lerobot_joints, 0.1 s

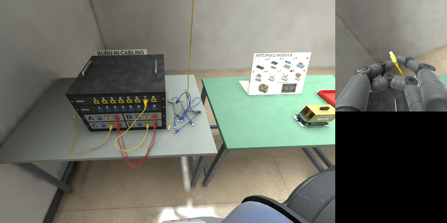R joints 146 48 -121 124 -64 -40 -74, 849 -292 1526, 97 -12 -21, -22 -83 -52, 0, tips 0 -3 170, 15 22 178, -15 -24 119. Torso joints 756. Base. Head -14 46. Camera 135 -26 1573, 67 -16 -73, -24 -97 0
{"j1.pos": 145.8, "j2.pos": 47.9, "j3.pos": -120.8, "j4.pos": 123.6, "j5.pos": -63.6, "j6.pos": -39.5, "j7.pos": -73.6, "grip.pos": 0, "thumb_x.pos": 0.0, "thumb_y.pos": -2.6, "thumb_z.pos": 170.3, "index_x.pos": 15.2, "index_y.pos": 22.2, "index_z.pos": 178.3, "middle_x.pos": -15.2, "middle_y.pos": -24.5, "middle_z.pos": 119.5, "t1.pos": 756.5, "forward.pos": 0.0, "left.pos": 0.0, "turn_left.pos": 0.0, "pan.pos": -13.7, "tilt.pos": 46.2}

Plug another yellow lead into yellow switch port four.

{"j1.pos": 145.4, "j2.pos": 47.4, "j3.pos": -119.9, "j4.pos": 118.0, "j5.pos": -60.8, "j6.pos": -36.8, "j7.pos": -78.9, "grip.pos": 0, "thumb_x.pos": 0.0, "thumb_y.pos": 12.6, "thumb_z.pos": 160.5, "index_x.pos": 15.2, "index_y.pos": 1.5, "index_z.pos": 170.0, "middle_x.pos": -15.2, "middle_y.pos": -25.2, "middle_z.pos": 118.7, "t1.pos": 757.9, "forward.pos": 0.0, "left.pos": 0.0, "turn_left.pos": 0.0, "pan.pos": -13.6, "tilt.pos": 46.2}
